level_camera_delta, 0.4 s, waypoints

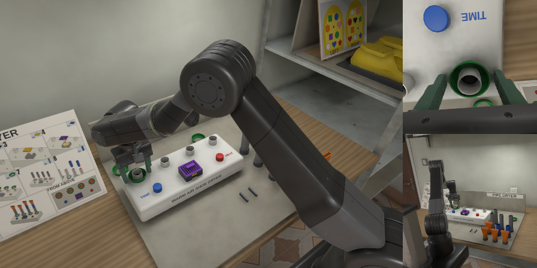R -205 645 583, 0 100 0, -83 0 -56, 69. Base. Camera 743, 0 63 77, 100 0 0

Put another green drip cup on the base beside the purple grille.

R499485502500500500505
